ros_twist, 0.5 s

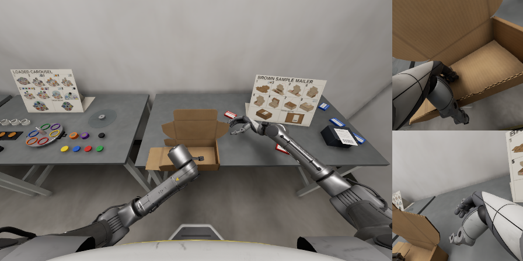R 646 -202 128, -2 86 -50, 100 2 0, 51, tips 13 18 134, 25 84 135, 7 84 135, -11 85 131. L 476 57 27, -16 -2 -99, -98 -15 16, 94, tips 10 4 134, 25 -106 136, 6 -106 135, -11 -107 132. Base. Head 0 50. Camera 126 -4 722, 64 0 -76, 0 -100 0

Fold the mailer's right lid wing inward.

right_twist: {linear: {x: -0.073, y: 0.076, z: 0.001}, angular: {x: 0.01, y: 0.00, z: -0.02}}
right_gripper: {position: 0.051}
right_thumb: {thumb_x: 0.000, thumb_y: 0.000, thumb_z: 0.000}
right_index: {index_x: 0.000, index_y: 0.000, index_z: 0.000}
right_middle: {middle_x: 0.000, middle_y: 0.000, middle_z: 0.000}
right_ring: {ring_x: 0.000, ring_y: 0.000, ring_z: 0.000}
left_twist: {linear: {x: 0.000, y: 0.000, z: 0.000}, angular: {x: 0.00, y: 0.00, z: 0.00}}
left_gripper: {position: 0.100}
left_thumb: {thumb_x: 0.000, thumb_y: 0.000, thumb_z: 0.000}
left_index: {index_x: 0.000, index_y: 0.000, index_z: 0.000}
left_middle: {middle_x: 0.001, middle_y: -0.002, middle_z: -0.001}
left_ring: {ring_x: 0.000, ring_y: 0.000, ring_z: 0.000}
cmd_vel: {linear: {x: 0.000, y: 0.000}, angular: {z: -0.002}}
head: {pan: 0.00, tilt: 0.00}
